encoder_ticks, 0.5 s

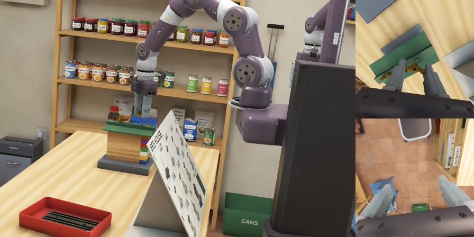R joints -24 -3 23 108 0 52 24, 345 -58 357, 0 0 -100, 0 100 0, 94. L joints 59 24 30 90 0 35 69, 265 534 212, 0 0 -100, -78 -62 0, 38. Torso joints 893. Base. Camera -1407 432 611, 97 -2 -24, 1 -99 10
1771,2013,2313,3280,2048,2635,2324,94,2723,2319,2392,3076,2050,2450,2832,38,893,0,0,2048

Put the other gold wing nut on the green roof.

1771,2013,2313,3280,2048,2635,2325,94,2721,2319,2400,3083,2051,2434,2834,30,893,0,0,2048
